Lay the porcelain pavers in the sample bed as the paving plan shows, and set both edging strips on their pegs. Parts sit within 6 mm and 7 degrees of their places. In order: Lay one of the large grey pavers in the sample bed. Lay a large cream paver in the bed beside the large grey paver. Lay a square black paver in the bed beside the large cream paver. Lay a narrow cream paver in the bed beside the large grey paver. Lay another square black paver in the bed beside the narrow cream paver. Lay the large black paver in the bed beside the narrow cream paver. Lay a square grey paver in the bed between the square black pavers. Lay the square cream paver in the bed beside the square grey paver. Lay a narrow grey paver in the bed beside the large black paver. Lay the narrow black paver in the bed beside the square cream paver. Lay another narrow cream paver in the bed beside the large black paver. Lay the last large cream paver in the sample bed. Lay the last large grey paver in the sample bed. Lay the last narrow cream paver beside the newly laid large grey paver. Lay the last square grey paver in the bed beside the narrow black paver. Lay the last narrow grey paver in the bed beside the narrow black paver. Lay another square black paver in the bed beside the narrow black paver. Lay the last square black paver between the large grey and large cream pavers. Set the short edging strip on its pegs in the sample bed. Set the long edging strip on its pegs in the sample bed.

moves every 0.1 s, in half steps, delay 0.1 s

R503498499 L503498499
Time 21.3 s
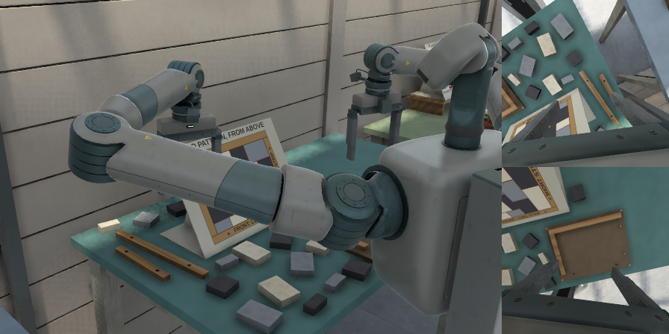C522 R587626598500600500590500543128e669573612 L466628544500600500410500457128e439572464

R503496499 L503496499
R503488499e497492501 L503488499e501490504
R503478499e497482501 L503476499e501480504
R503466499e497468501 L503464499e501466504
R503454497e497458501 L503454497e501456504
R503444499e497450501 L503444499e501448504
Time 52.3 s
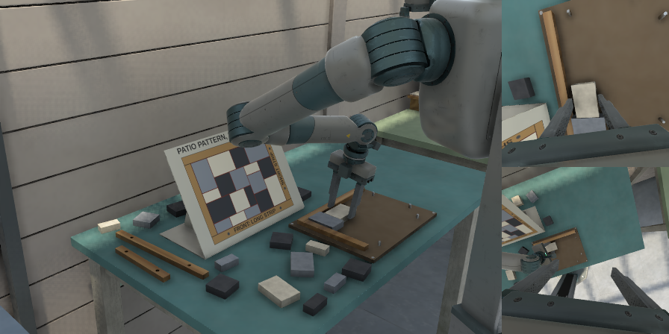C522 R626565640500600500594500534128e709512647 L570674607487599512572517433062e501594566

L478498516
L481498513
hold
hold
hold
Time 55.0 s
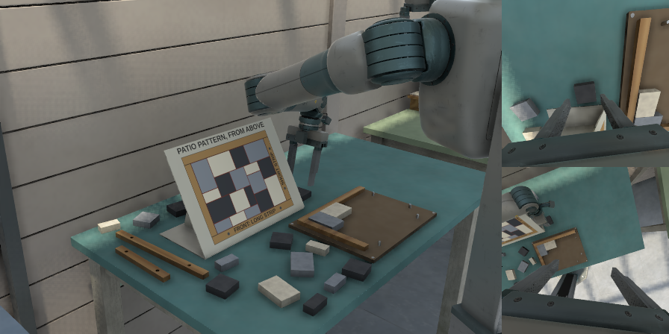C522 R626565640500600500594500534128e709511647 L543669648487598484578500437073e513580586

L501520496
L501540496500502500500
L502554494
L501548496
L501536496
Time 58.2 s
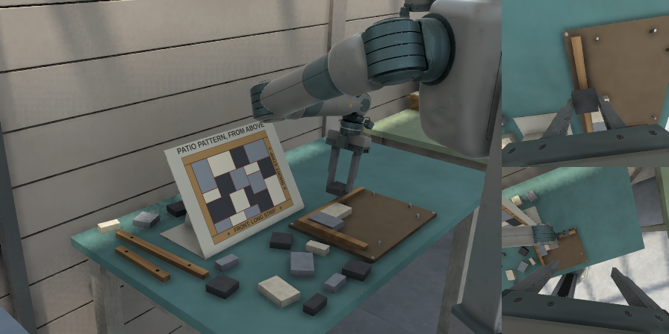C522 R626565640500600500594500534128e709512647 L574665627486598484574500433056e517585586

L544520468
L522516482
hold
hold
hold
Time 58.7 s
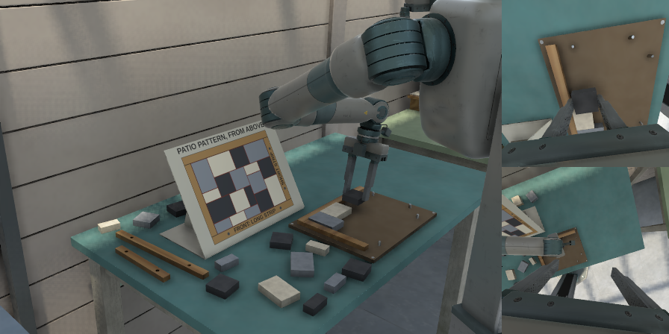C522 R626565640500600500594500534128e709512647 L583669621485598485573500432056e522589587

hold
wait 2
L501510498
L501522498
L499530496
L495530494
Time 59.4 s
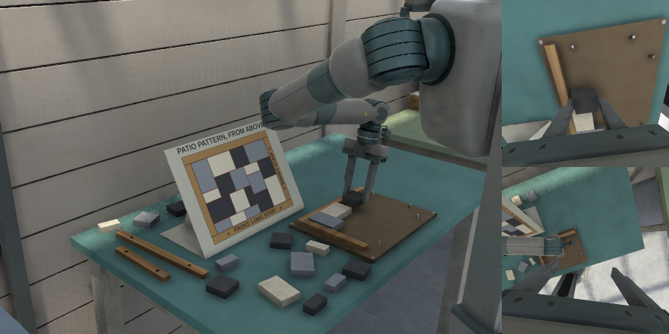C522 R626565640500600500594500534128e709512647 L583670621485598485573500432056e522590586

L495524494
L495520494
hold
hold
L501498498
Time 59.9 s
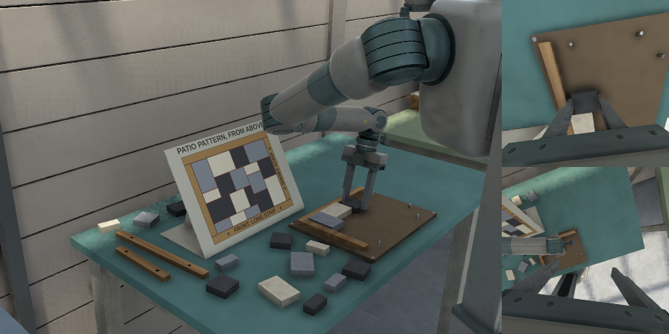C522 R626565640500600500594500534128e709512647 L583676620485598485573500432056e523592585

hold
hold
L501498498500500500510
L499498497500500500505
hold
hold
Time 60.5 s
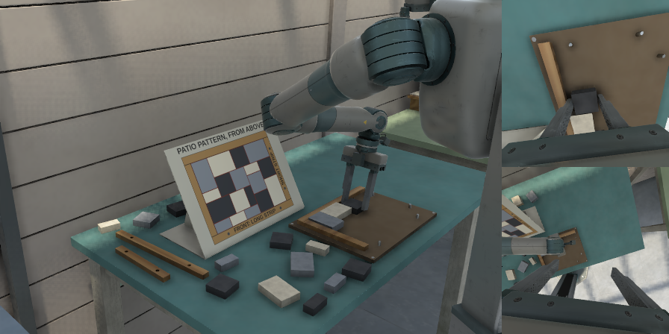C522 R626565640500600500594500534128e709512647 L583676620485598485573500432061e523592585

L501496498508500501500
L501492498523502499500
L499488496538502499500
L497486495546504500500
L496488499540502498500
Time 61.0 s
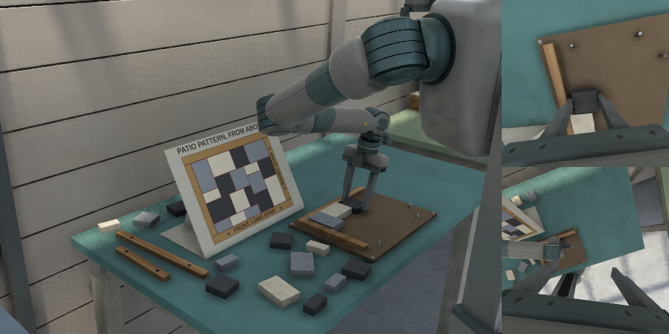C522 R626565640500600500594500534128e709512647 L583675620485599498572510432061e519592583

L489492507
L483494515
L479498519
L483498515
hold
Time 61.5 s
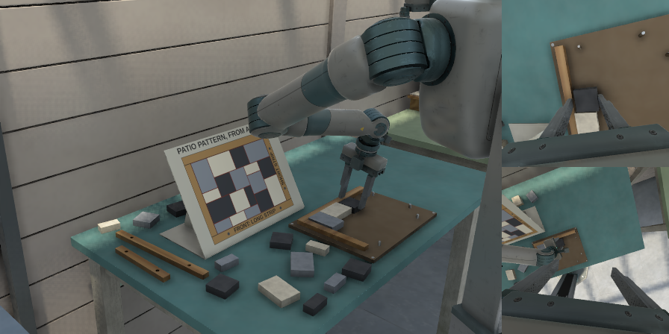C522 R626565640500600500594500534128e709512647 L580674622487598512572518433062e514593579

hold
hold
hold
hold
L502476494
L499456489
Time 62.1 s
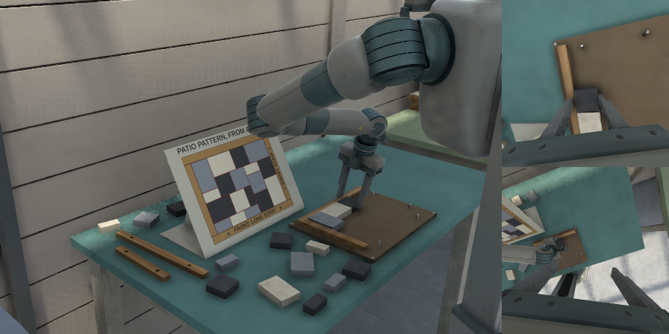C522 R626565640500600500594500534128e709512647 L579674623486598512572518433062e513592579

L481446473
L456454453500500500511
L426470435
L405482424
L392490416501494498500
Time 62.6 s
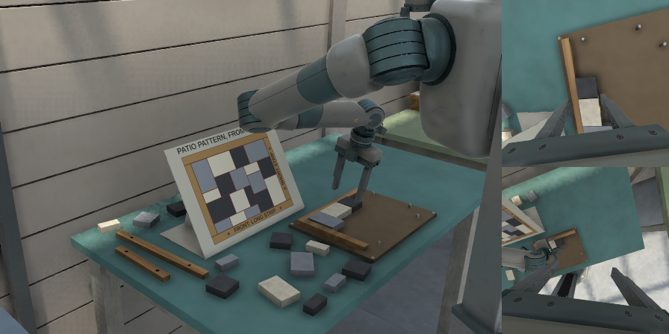C522 R627565640500600500594500534128e709512647 L574665617486598513572519433072e505588575

L389494414501490496500e400472397
L390494415502482494500
L390494415502478494500
L392494416504476493500
L392494416504476493500
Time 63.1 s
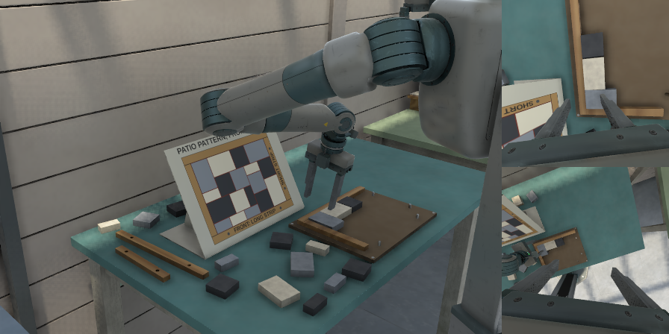C522 R626565640500600500594500534128e709512647 L551664600488598513578517440072e484583553

L390494415504476493500e429452358
L391494413504476493500e438442357
L393494414504476493500
L395496414506476494500
L396496412506476495500
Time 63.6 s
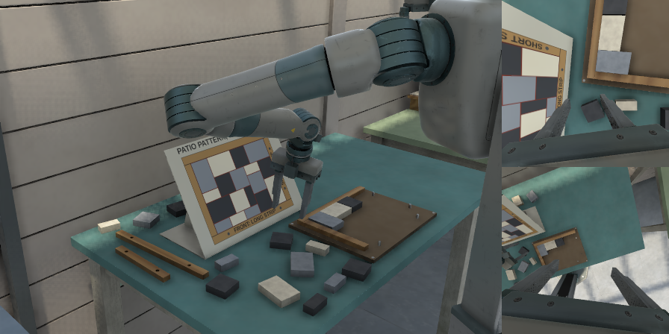C522 R626565640500600500594500534128e709512647 L527663582491599515588515455072e469573522

L396496411506476495500
L396494411506476495500
L396496411506476494500
L399498409508476494500
L399498407508476496500
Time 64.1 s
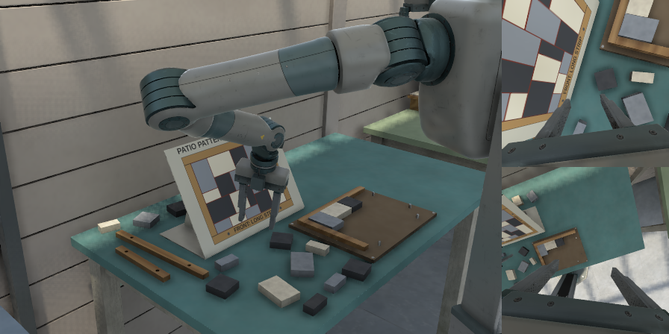C522 R626565639500600500594500534128e709512647 L505663564493598517595512472072e465558491

L402498406508476496500
L399498407508476496500
L394498416508474496500
L389498427508474496500
L380498448508476496500
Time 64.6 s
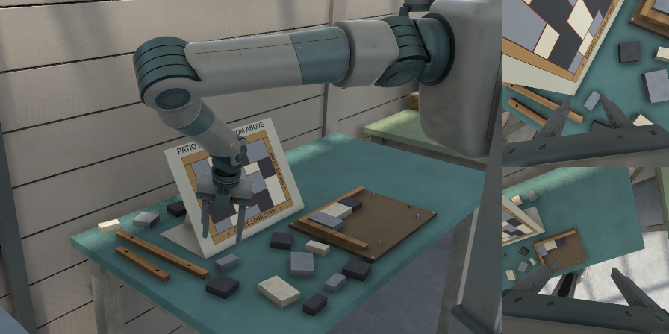C522 R626565639500600500594500534128e709512647 L483663545493597522599509490072e468541469

L374498468508476496500e510480474
L369498496507476498500
L369496522509474499500
L377496545509474499500
L382496561509474499500
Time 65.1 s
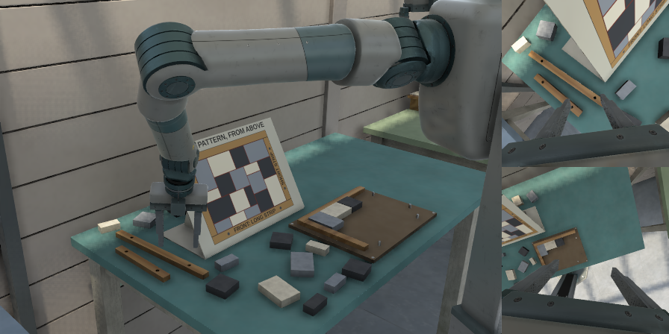C522 R626565639500600500594500534128e709512647 L456663539492596525599506509072e470536464

L389498574508476501500
L394498582508476501500
L399498588508476501500
L402496591508474501500
L403498593510474501500e484550585
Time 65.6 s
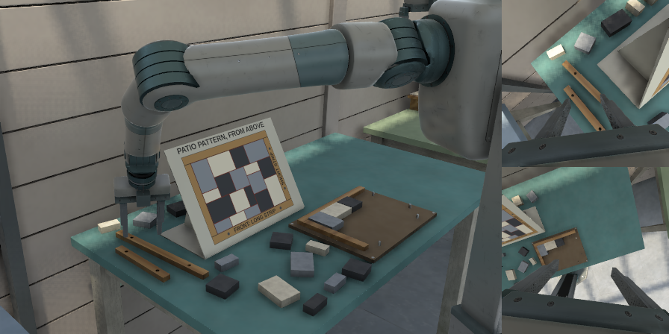C522 R626565640500600500594500534128e709512647 L431663555488595530596504527072e467545475

L403500593510474501500
L405502596510474503500
L410506598508474502500
L423512597508476502500
L438518591508478502500
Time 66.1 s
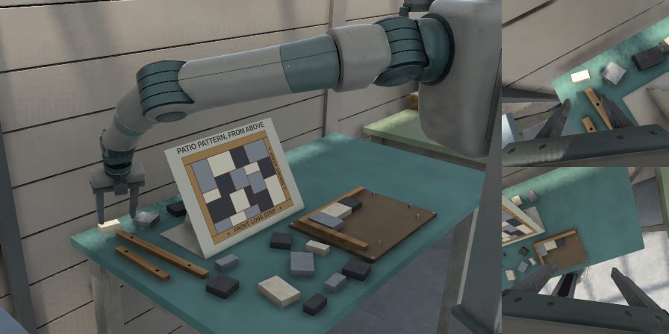C522 R626565640500600500594500534128e709512647 L411664575483593533589501545072e464556493

L462522574505484504500
L483524553
L497516530
hold
hold
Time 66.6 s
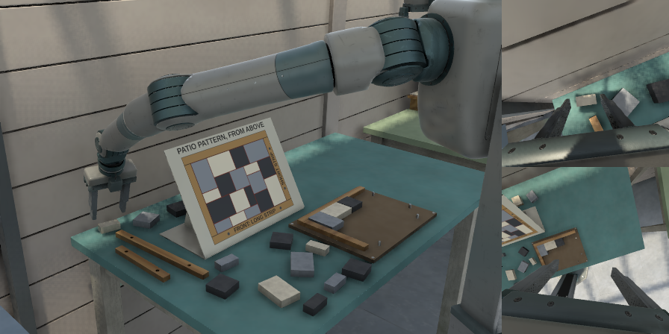C522 R626565640500600500594500534128e709512647 L402669590479592534584500554072e466565510

hold
hold
hold
hold
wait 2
L505494497
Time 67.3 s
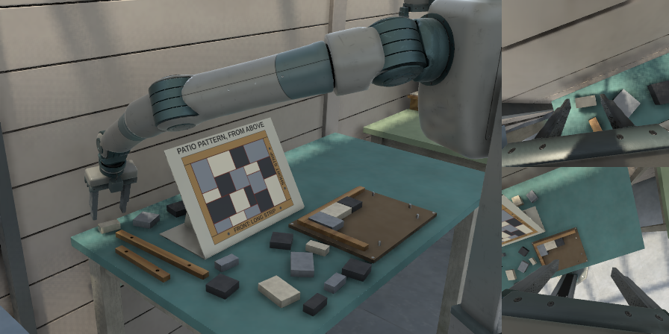C522 R626565640500600500594500534128e709512647 L402669591478591534584500554072e466566511

hold
L504494499
L504496499
hold
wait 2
L503516499500498500500
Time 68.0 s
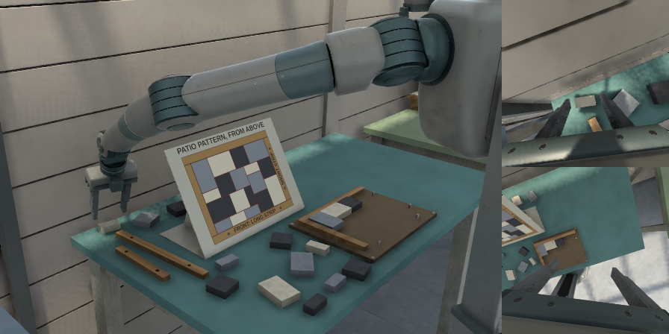C522 R626565640500600500594500534128e709512647 L402669591478591534584500554072e466565511

L500538500500496500500
L501550503
L501546503
L502532501
L501520498
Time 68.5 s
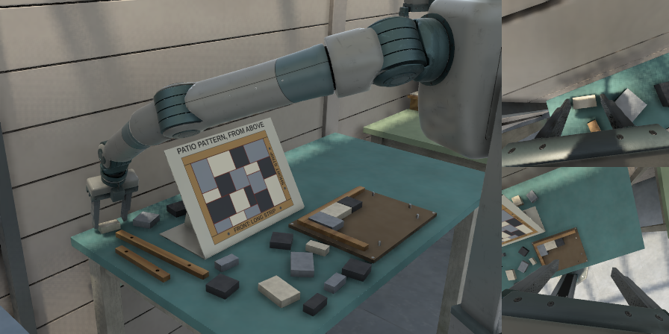C522 R626565640500600500594500534128e709512647 L402677591478592534583500555072e468570515

L503508497
hold
hold
hold
L503496499500500500460
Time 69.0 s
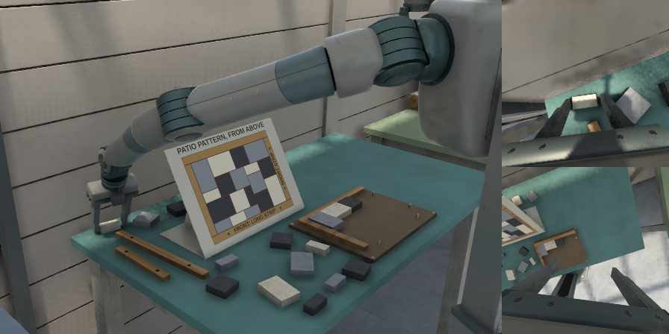C522 R626565639500600500594500534128e709512647 L402679591478591534583500555072e469573516

L503496499500500500460
L504496499500500500460
L504496499500500500490
L504496499500500500490
L504496499500500500490
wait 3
L503496499
hold
hold
L503470497
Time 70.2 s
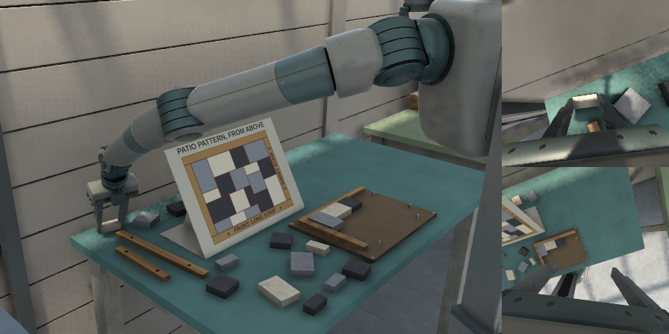C522 R626565640500600500594500534128e709512647 L402679591478592534583500555056e469573516

L504446493
L504430474
L509434451
L521444419
L539454397
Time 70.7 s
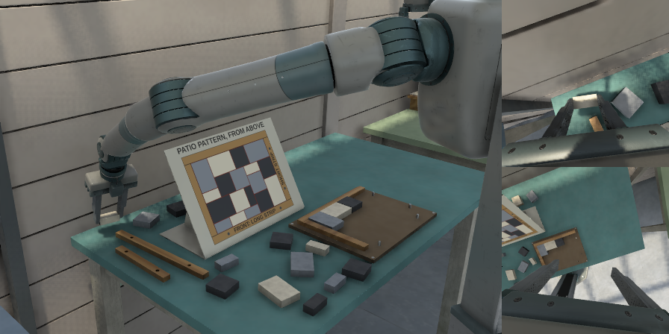C522 R626565640500600500594500534128e709512647 L402670588477592533583500555056e466565509

L561462385
L578468386
L593470393
L599472399501498498500
L605474401501496498500
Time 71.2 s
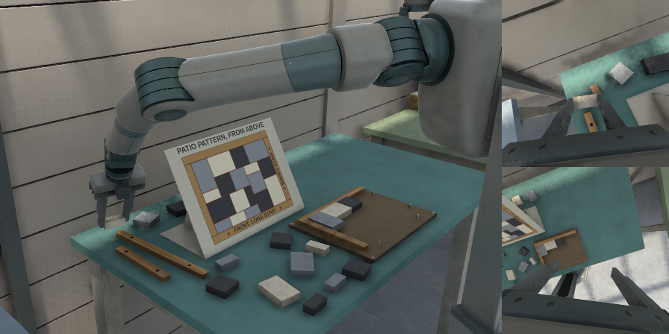C522 R626565639500600500594500534128e709512647 L413663566477591534583501556056e465551484

L608474404
L611476409501496498500
L616476417500494500500e526446431
L623480428e526458437
L629482442500494500500
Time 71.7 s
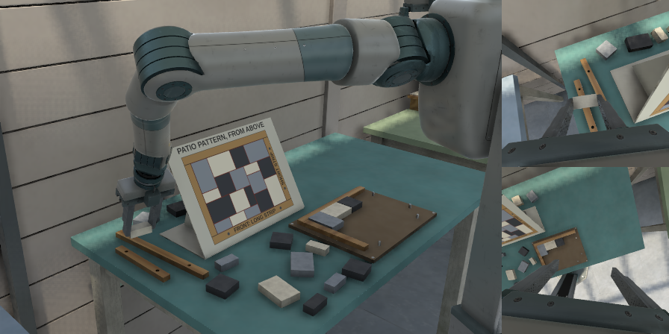C522 R626565640500600500594500534128e709512647 L435658546476591533581500558056e470536465

L635486463501494498500
L640490481
L641494507499496497500
L636498526499494497500
L632502548
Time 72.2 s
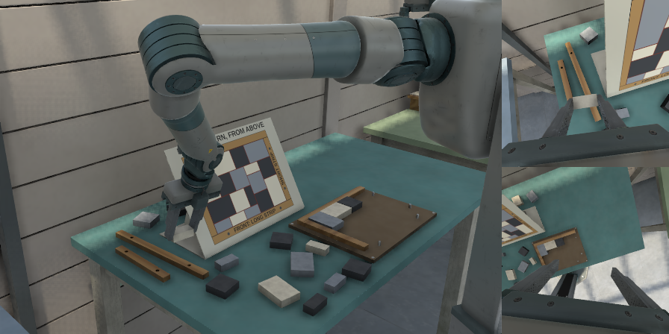C522 R626565639500600500594500534128e709512647 L463655538475591532579500561056e474533457

L625504563500494500500
L621508574500494500500
L617510581
L615510582500494500500
L615510580e481594645
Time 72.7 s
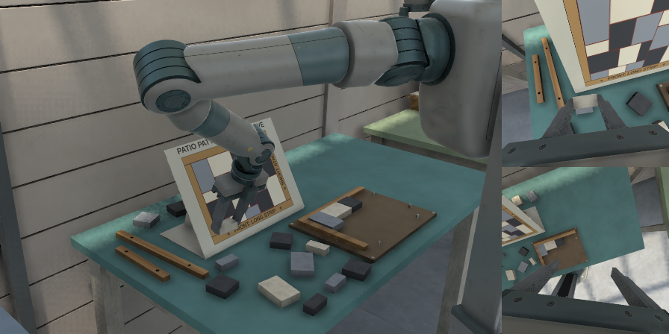C522 R626565640500600500594500534128e709512647 L489656551474592530576500565056e467546474

L619512575500494500500e491596654
L622512572e506598661
L626512567500494500500e520602662
L627512563500494500500e534602659
L629512557500494500500e551602659
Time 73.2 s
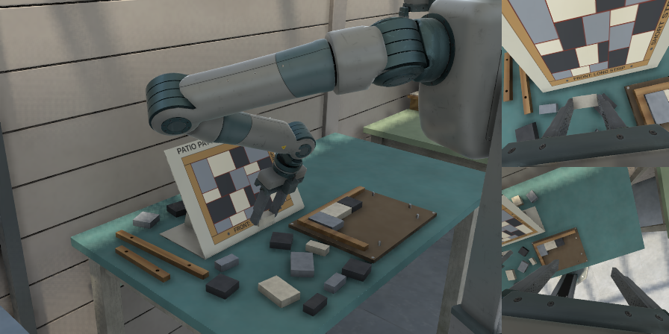C522 R626565640500600500594500534128e709512647 L514659568473592529574500568056e466566506

L630512554502494501500e565600653
L634512548e580598647
L635512545500494500500e593598636
L637512539e603590631
L636514535501494498500e611564640
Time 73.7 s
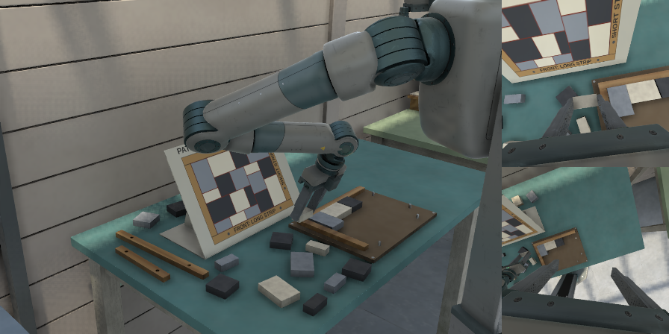C522 R626565640500600500594500534128e709511647 L541662579471591529571500571056e480588538

L631514531e612530649
L617516527500496500500e608500649
L590518520e590486621
L563520514e567480588
L534514506e536484547
